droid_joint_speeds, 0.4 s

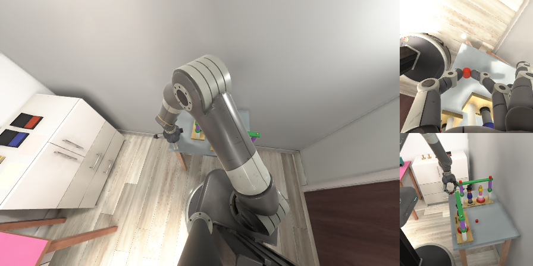R joints -57 42 6 110 -16 32 28, 304 445 62, 0 0 -100, 84 53 0, 16, tips 0 -20 175, 30 113 167, 0 19 178, -30 110 169. Torso joints 771. Camera 2 177 872, 46 15 -88, 31 -95 0

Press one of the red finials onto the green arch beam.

[0.16, -0.51, 0.04, 0.19, 0.02, 0.36, -0.16, 1.00, 0.000, 0.000, 0.000, 0.000, -0.020, 0.012, 0.000, 0.000, 0.000, 0.000, -0.003, 0.001, 0.000]
